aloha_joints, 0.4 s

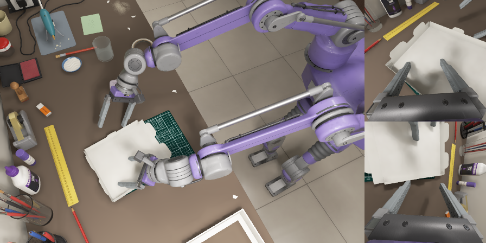R joints 12 63 104 32 54 61, 785 -250 55, 56 31 -77, 81 -2 58, 80. L joints -11 73 104 32 44 133, 799 -81 18, 56 -49 -67, -66 -75 0, 80. Torso joints 287. Camera 776 254 912, -22 -42 -88, -91 42 2
[-0.192, 1.270, 1.823, 0.550, 0.760, 2.330, 1.00, 0.206, 1.098, 1.808, 0.564, 0.949, 1.071, 0.99, 0.287]

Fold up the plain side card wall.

[-0.193, 1.283, 1.812, 0.540, 0.766, 2.335, 1.00, 0.203, 1.088, 1.805, 0.563, 0.948, 1.075, 1.00, 0.287]
